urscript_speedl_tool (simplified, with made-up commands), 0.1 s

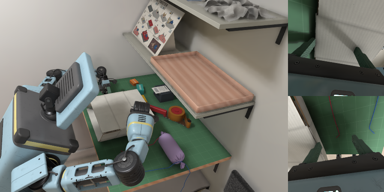R 20 884 902, -8 97 21, 39 23 -89, 87. L -164 971 1310, 35 52 -78, 21 -86 -47, 110. Base. Camera 1861, 4 58 82, 100 -7 0

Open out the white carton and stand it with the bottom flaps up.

right: speedl(in_tool([0.000, 0.012, 0.001, 0.97, 0.02, -0.03]), a=5)
right: rq_move(47)
left: speedl(in_tool([-0.001, 0.055, 0.070, -0.62, 0.02, 0.01]), a=5)
left: rq_move(1)
set_base([0.000, 0.000, 0.00])
